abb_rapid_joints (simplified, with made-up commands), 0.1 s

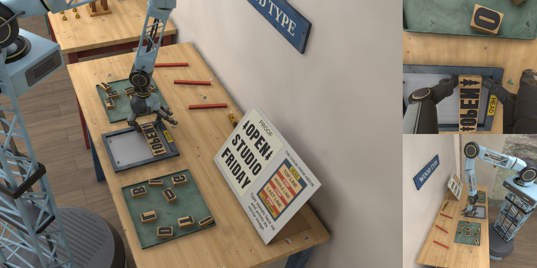R joints 42 71 9 122 29 -16 -29, 438 -232 895, 4 -1 -100, 79 -61 4, 48, tips 0 -36 176, 30 116 165, 0 35 178, -30 116 165. Torso joints 862. Base. Camera -603 -1003 2139, 64 31 -71, 49 -87 5
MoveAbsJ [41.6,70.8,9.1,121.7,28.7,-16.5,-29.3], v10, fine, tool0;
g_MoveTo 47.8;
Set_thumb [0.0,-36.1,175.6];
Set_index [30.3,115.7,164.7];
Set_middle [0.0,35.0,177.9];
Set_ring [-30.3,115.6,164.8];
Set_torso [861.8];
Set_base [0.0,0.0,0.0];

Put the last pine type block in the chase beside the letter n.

MoveAbsJ [41.6,70.9,9.1,121.7,28.6,-16.5,-29.3], v10, fine, tool0;
g_MoveTo 44.9;
Set_thumb [0.0,-34.4,175.2];
Set_index [30.3,117.2,163.7];
Set_middle [0.0,33.5,177.9];
Set_ring [-30.3,117.1,163.8];
